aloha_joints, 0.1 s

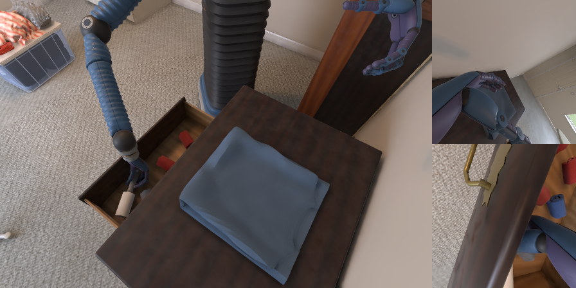R joints 52 54 -69 68 -110 47 87, 804 -627 48, 46 -54 -71, -2 79 -61, 20, tips 15 27 145, 22 61 142, 5 64 143, -11 57 138. L joints 133 35 -133 96 -12 2 -122, 876 46 736, 16 -98 -13, -89 -20 41, 116, tips 15 27 139, 23 -111 142, 6 -111 142, -11 -112 137. Torso joints 310. Camera 1244 -323 1007, -51 10 -85, 18 98 1
[2.328, 0.618, -2.328, 1.670, -0.213, 0.038, -2.134, 1.00, 0.015, 0.027, 0.139, 0.023, -0.111, 0.142, 0.006, -0.111, 0.142, -0.011, -0.112, 0.137, 0.913, 0.948, -1.210, 1.194, -1.921, 0.824, 1.519, 0.17, 0.015, 0.027, 0.145, 0.022, 0.061, 0.142, 0.005, 0.064, 0.143, -0.011, 0.057, 0.138, 0.310]

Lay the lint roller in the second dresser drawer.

[2.328, 0.618, -2.328, 1.670, -0.213, 0.038, -2.134, 1.00, 0.015, 0.027, 0.139, 0.023, -0.111, 0.142, 0.006, -0.111, 0.142, -0.011, -0.111, 0.137, 0.901, 0.939, -1.210, 1.179, -1.923, 0.805, 1.512, 0.05, 0.017, 0.059, 0.141, 0.020, 0.040, 0.134, 0.006, 0.048, 0.135, -0.010, 0.053, 0.136, 0.310]
